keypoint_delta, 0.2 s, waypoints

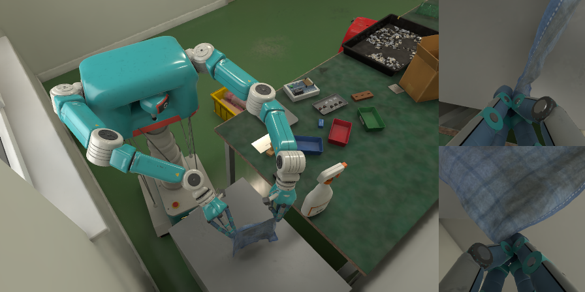R -8 891 341, 57 56 -60, 25 -81 -53, 0, tips 0 -2 123, 6 0 128, 0 4 127, -7 0 128. L 149 892 394, -12 91 -39, -99 -10 7, 0, tips 0 3 124, 8 0 128, 0 -6 128, -5 0 127. Camera 1756, -4 79 62, 100 5 0

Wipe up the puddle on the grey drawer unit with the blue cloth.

R500500500499500500499500500t500528476i453500455m500453456r547500455 L500500500t500470475i448500454m500549455r547500456
